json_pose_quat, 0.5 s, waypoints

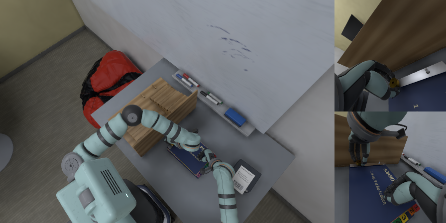R 551 -75 815, -32 38 -87, 76 64 0, 0, tips 13 34 104, 18 43 105, 4 37 101. L 502 75 826, -2 4 -100, 41 -91 -4, 25, tips 13 -21 104, 20 -58 105, 5 -58 105. Base. Camera 307 -203 1872, 26 37 -89, 72 -69 -8
{"right": {"position": [0.551, -0.075, 0.815], "rotation": [0.232, -0.407, -0.877, -0.110], "gripper": 0.000, "thumb": [0.013, 0.034, 0.104], "index": [0.018, 0.043, 0.105], "middle": [0.004, 0.037, 0.101]}, "left": {"position": [0.502, 0.075, 0.826], "rotation": [0.021, -0.977, -0.212, 0.003], "gripper": 0.025, "thumb": [0.013, -0.021, 0.104], "index": [0.020, -0.058, 0.105], "middle": [0.005, -0.058, 0.105]}, "base": [0.000, 0.000, 0.000]}

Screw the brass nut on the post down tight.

{"right": {"position": [0.550, -0.077, 0.808], "rotation": [0.234, -0.407, -0.876, -0.108], "thumb": [0.013, 0.038, 0.103], "index": [0.017, 0.040, 0.104], "middle": [0.003, 0.041, 0.105]}, "left": {"position": [0.504, 0.077, 0.825], "rotation": [0.018, -0.773, -0.633, 0.013], "gripper": 0.021, "thumb": [0.013, -0.023, 0.104], "index": [0.020, -0.054, 0.105], "middle": [0.006, -0.055, 0.105]}}
